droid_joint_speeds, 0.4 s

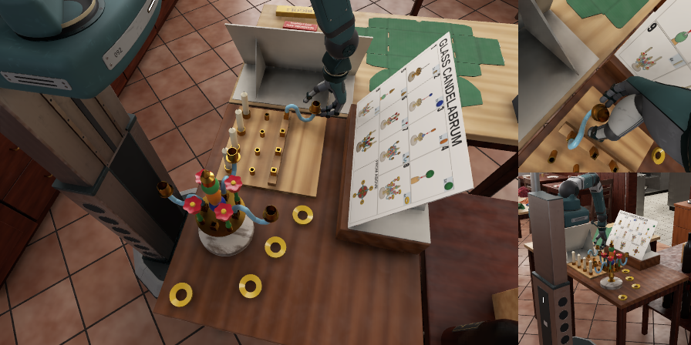R joints -31 82 73 25 31, 474 283 107, -61 0 -80, 80 0 -61, 54, tips 15 12 124, 24 81 125, 7 82 125. Torso joints 936. Base. Camera 474 -380 799, -15 50 -86, 98 21 -5

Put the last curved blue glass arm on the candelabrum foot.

[-0.01, 0.05, -0.03, -0.02, 0.01, 0.43, 0.000, 0.000, 0.000, 0.000, 0.000, 0.000, 0.000, 0.000, 0.000, 0.000, 0.000, 0.000, 0.000]
